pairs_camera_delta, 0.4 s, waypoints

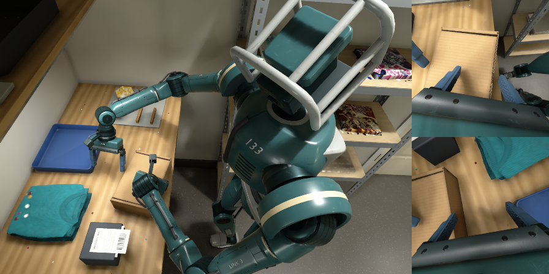R -386 113 1016, -10 91 41, -98 -17 13, 110. L -196 164 985, -6 7 100, 93 36 4, 85. Base. Camera 961, 5 -63 -77

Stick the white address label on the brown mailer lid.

R: position x=+53 y=-37 z=-30 rotation rx=+3.1 ry=-2.3 rz=-1.5 grip=-41 | L: position x=-15 y=+13 z=-71 rotation rx=-3.0 ry=-8.5 rz=+0.6 grip=-8
